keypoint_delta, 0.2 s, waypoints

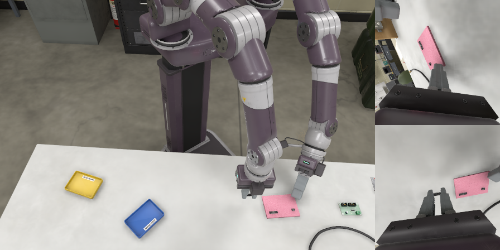R 176 787 381, 0 100 0, 100 0 2, 18. L 331 824 394, -29 70 -65, 52 69 51, 0. Base. Camera 847, 0 78 63, 100 1 0

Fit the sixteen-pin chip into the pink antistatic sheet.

R552505494519500499483500498 L499503501501502500501502500 B500500500
